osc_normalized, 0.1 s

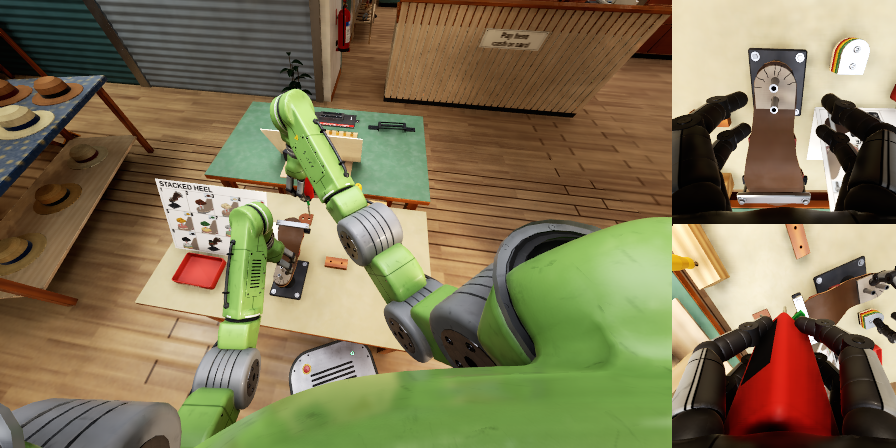R 572 -63 331, 0 0 -100, -68 73 0, 20, tips 20 -18 146, 18 18 145, -18 17 145, -18 -18 145. L 427 86 182, 0 1 -100, 43 90 1, 72, tips 19 44 146, 18 -44 146, -18 -44 146, -18 44 146. Base. Camera 101 -20 859, 52 -15 -84, -28 -96 0

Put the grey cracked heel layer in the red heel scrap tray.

[0.000, 0.000, 0.000, 0.000, 0.000, 0.000, 0.92, 0.000, 0.000, 0.000, 0.000, 0.000, 0.000, 0.000, 0.000, 0.000, 0.000, 0.000, 0.000, 0.000, -0.009, -0.070, 0.000, 0.000, 0.000, -0.13, 0.000, 0.000, 0.000, 0.000, 0.000, 0.000, 0.000, 0.000, 0.000, 0.000, 0.000, 0.000, 0.000, 0.000, 0.000]
